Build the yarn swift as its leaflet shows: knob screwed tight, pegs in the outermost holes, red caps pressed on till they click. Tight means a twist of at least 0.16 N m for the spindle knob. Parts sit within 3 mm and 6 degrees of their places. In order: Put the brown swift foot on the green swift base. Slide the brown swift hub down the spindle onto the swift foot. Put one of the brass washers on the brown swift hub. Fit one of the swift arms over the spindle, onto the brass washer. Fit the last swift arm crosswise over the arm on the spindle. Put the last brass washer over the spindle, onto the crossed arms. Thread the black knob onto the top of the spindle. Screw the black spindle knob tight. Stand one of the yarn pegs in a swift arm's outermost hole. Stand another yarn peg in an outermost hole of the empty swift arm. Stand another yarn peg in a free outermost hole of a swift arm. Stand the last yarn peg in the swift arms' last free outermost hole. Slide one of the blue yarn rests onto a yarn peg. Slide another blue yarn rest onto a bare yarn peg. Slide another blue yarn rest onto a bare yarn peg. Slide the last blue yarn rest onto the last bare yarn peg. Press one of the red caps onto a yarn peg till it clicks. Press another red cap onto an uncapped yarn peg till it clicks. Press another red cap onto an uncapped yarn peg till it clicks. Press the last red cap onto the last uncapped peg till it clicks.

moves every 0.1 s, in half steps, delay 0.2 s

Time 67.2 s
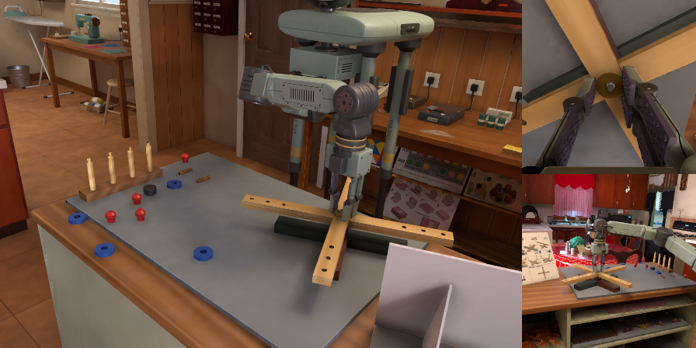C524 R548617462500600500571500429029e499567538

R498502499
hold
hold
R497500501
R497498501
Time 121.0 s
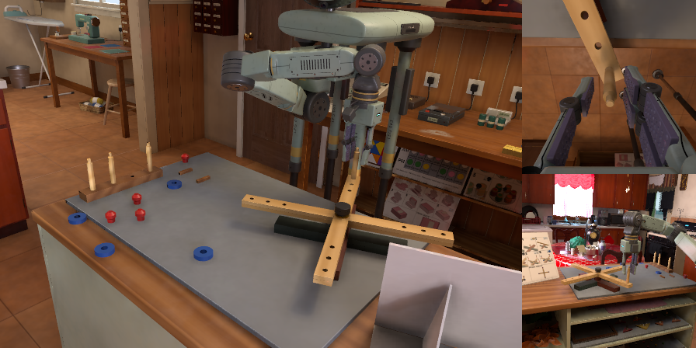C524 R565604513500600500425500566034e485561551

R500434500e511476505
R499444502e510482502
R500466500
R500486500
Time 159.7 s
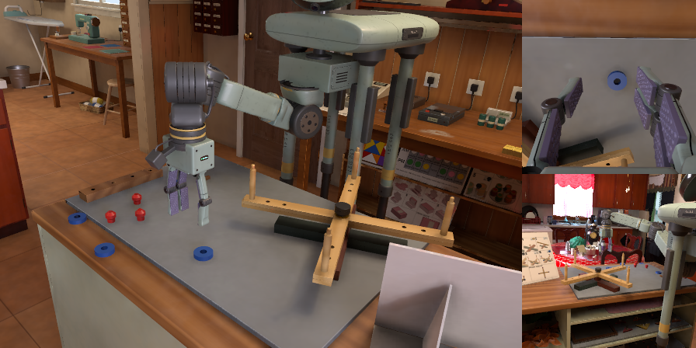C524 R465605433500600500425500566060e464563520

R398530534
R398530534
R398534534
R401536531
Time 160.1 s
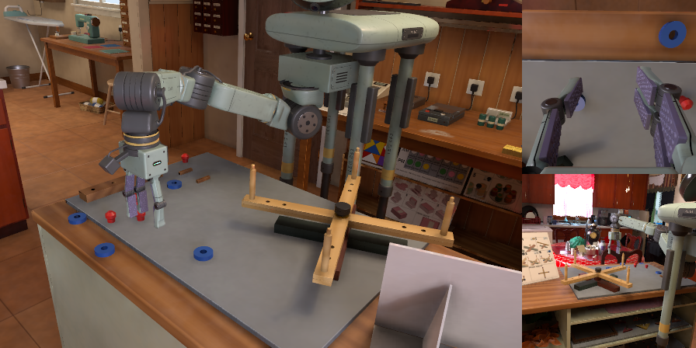C524 R443612441500600500425500566060e457568527

R416538526
R427540524
R455534516
R475526507
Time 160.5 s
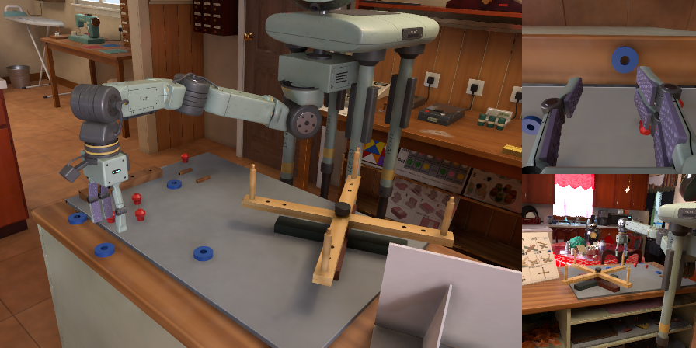C524 R423620447500600500425500566060e454573530

R493514501
hold
hold
hold
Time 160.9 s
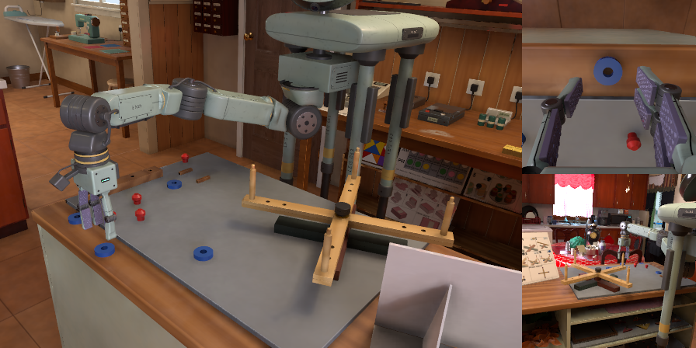C524 R418625449500600500425500566060e452576531

R501518498
R501538498
R500548500
R500546500
R502534501
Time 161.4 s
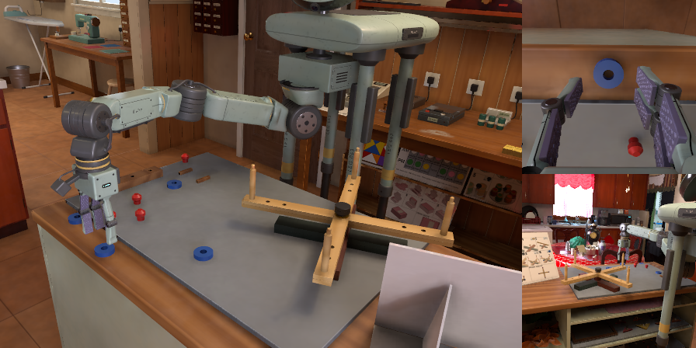C524 R418629449500600500425500566060e452578532

R500520500
R500508500
hold
R500500500500500500460
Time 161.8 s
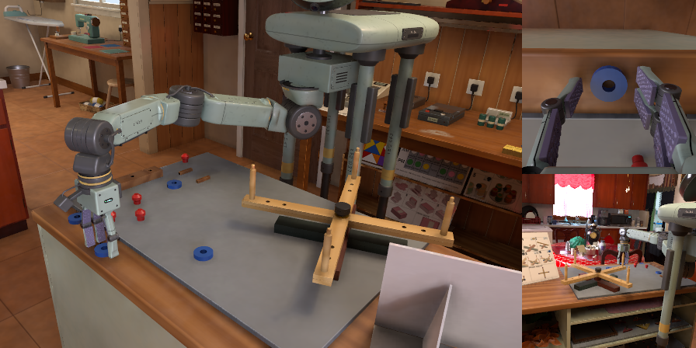C524 R418636449500600500425500566060e450581533

R500500500500500500460
R500500500500500500460
R500500500500500500460
R500500500500500500460
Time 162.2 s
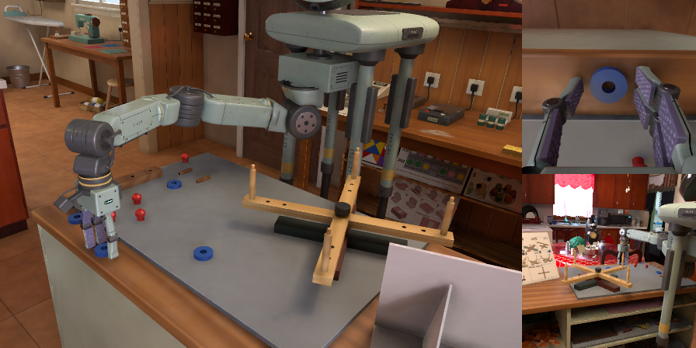C524 R418636449500600500425500566056e450581533

R500500500500500500460
hold
hold
hold
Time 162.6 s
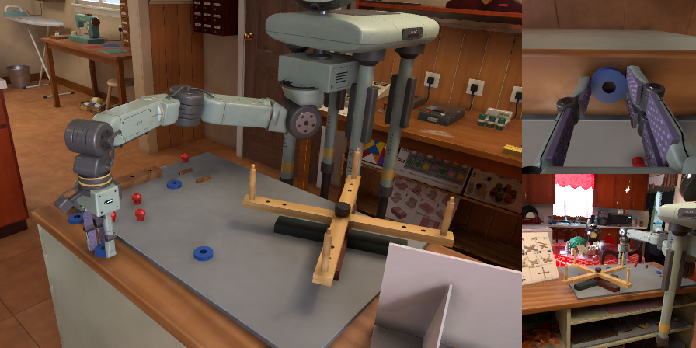C524 R418636449500600500425500566038e450581533

hold
R504484500
R510466496
R527452492
R547444485
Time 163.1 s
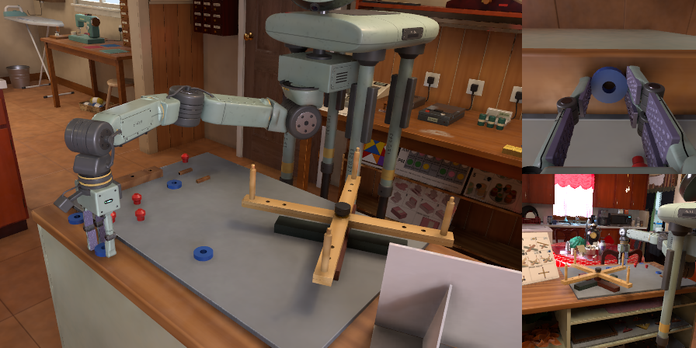C524 R418635449500600500425500566038e450581533

R566442477
R580442472
R590444470
R594448471
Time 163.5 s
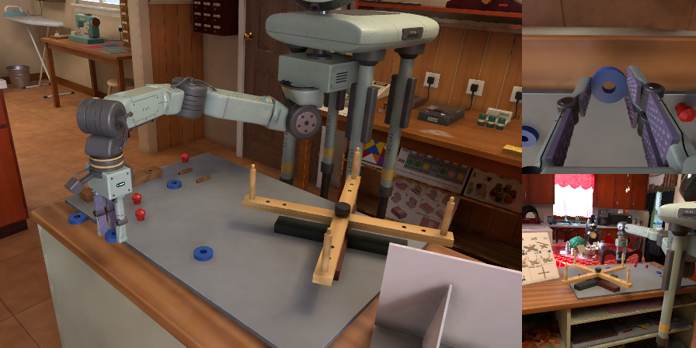C524 R428624445499600500425500566038e453575532

R595452469
R595454468
R597454468
R597458468
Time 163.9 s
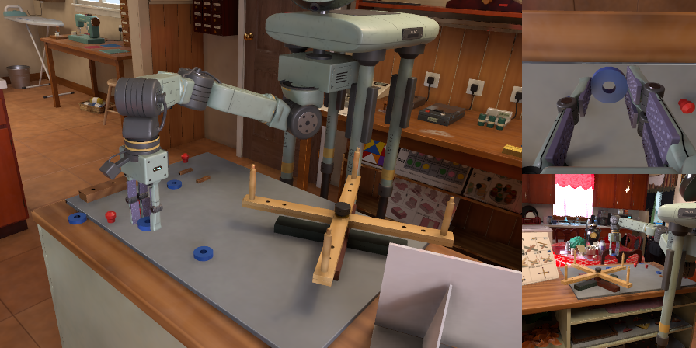C524 R448612439499600500425499566038e457568527

R600460467
R598464466
R598466466
R602466466
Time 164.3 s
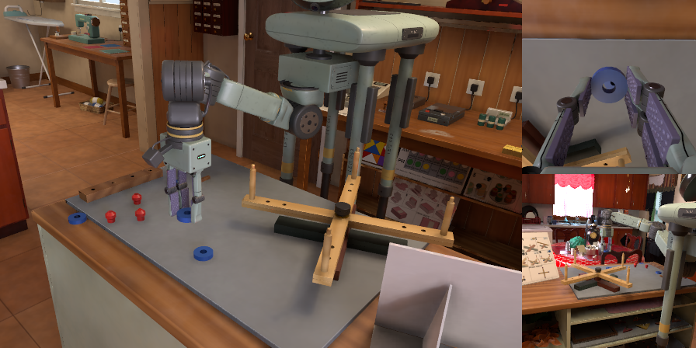C524 R469603432499600500425499566038e465562519

R602470466
R600474467
R602476466
R602478466
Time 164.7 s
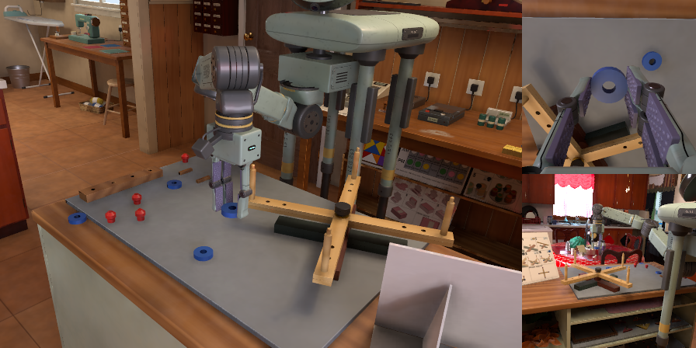C524 R491595424499600500425499566038e476559510

R607480466
R600486467
R590496470
R575506474
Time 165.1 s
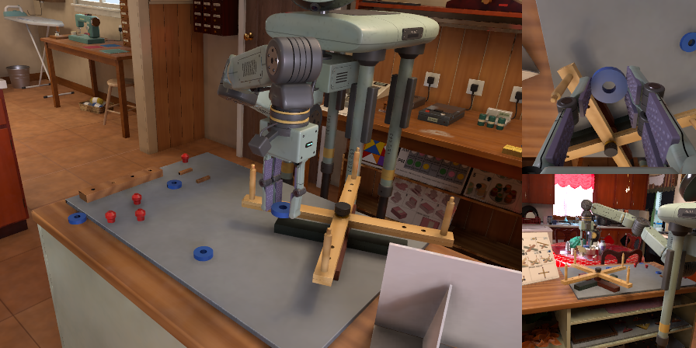C524 R514590417500600501425499566038e491557499

R550516484
R525518493
R508510497
hold
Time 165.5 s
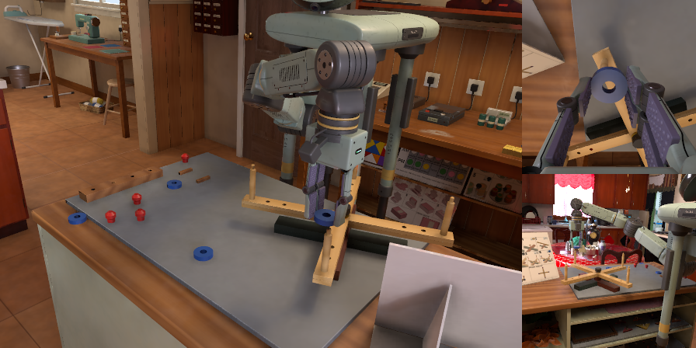C524 R530591412499600501425499566038e504558493

R500500500
hold
R500502500
R500508500
R498514499
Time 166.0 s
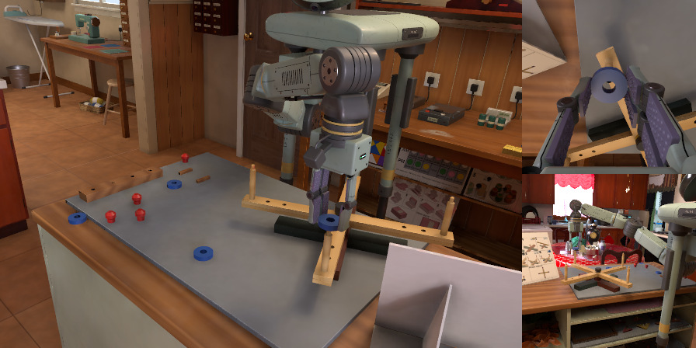C524 R531593411500600500425500566038e504559493

R498520499
R500524500
R502526501
R500524500
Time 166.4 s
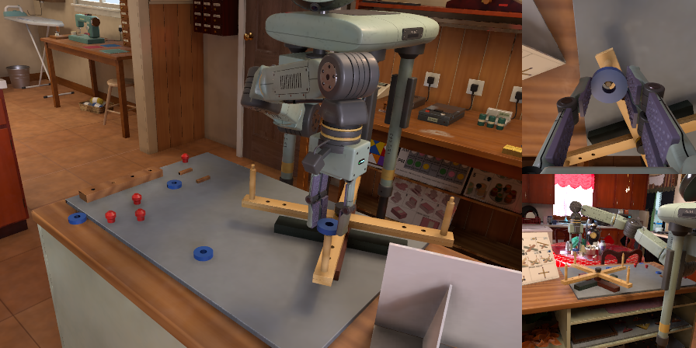C524 R531596411500600500425500566038e502560493

R498518499
R500510500
R502504501
hold
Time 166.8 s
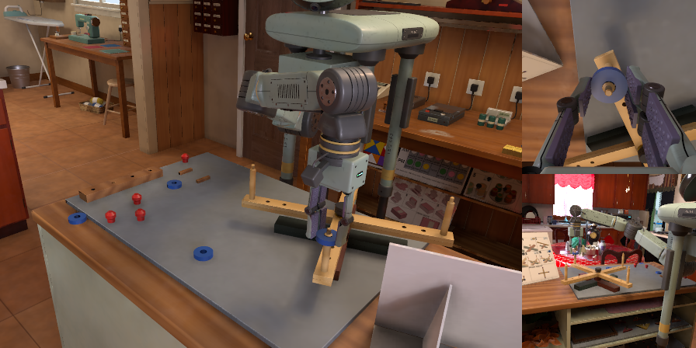C524 R531601411500600500425500566038e500562493

hold
hold
R500514500
R500528500
R498542499
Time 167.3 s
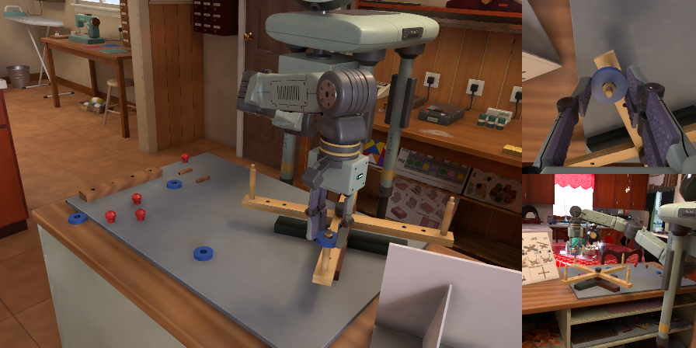C524 R531601411500600500425500566038e499562493

R498546499
R500548500
R500542500
R500528500
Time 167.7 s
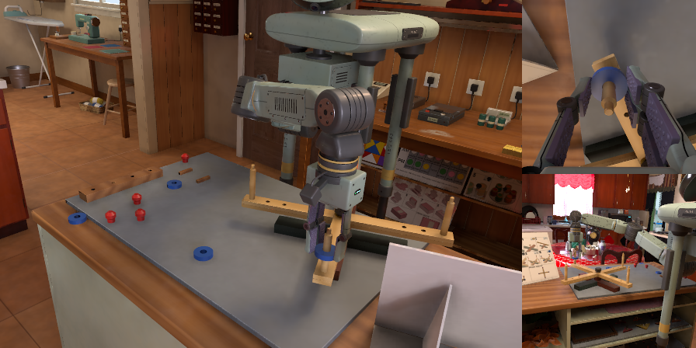C524 R531609411500600500425500566038e496565493

R500518500500500500517
hold
hold
hold
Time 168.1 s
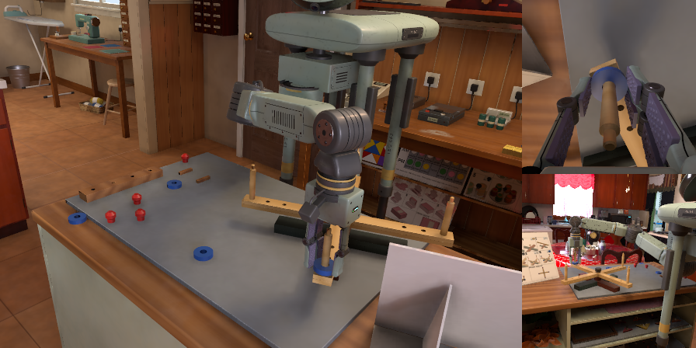C524 R531616411500600500425500566038e494568492

hold
hold
hold
hold
